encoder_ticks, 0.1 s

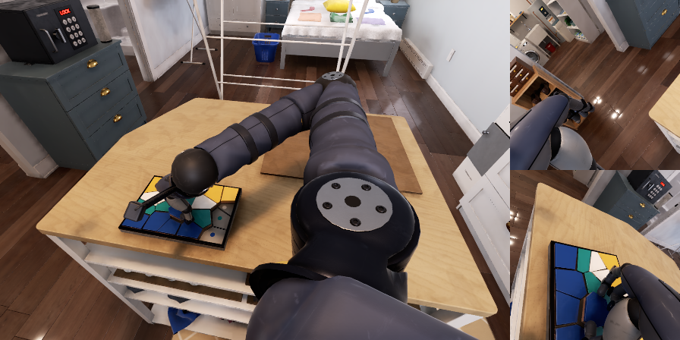R joints 82 76 -94 143 42 -81 88, 408 -277 34, 0 0 -100, 96 -27 0, 25, tips 17 20 107, 16 73 107, 6 45 63, -10 43 56, -22 42 51. L joints 94 11 -69 82 55 -97 63, 610 -8 232, 1 0 -100, -100 0 -1, 96, tips 15 12 123, 21 -106 124, 4 -106 125, -13 -107 122, -28 -104 102. Torso joints 635. Base. Head -61 44. Camera 90 -72 496, 35 -63 -70, -88 -48 0
2975,2912,975,3675,2522,1121,3051,25,17,20,107,16,73,107,6,45,63,-10,43,56,-22,42,51,3116,2178,1263,2985,2678,940,2760,96,15,12,123,21,-106,124,4,-106,125,-13,-107,122,-28,-104,102,635,0,0,2048,1352,2551

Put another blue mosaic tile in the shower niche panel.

2969,2913,972,3671,2513,1128,3052,10,17,28,105,18,66,105,6,45,63,-11,44,55,-21,42,51,3115,2178,1263,2985,2678,940,2760,96,15,12,123,21,-106,124,4,-106,125,-13,-107,122,-28,-104,102,635,0,0,2048,1353,2551
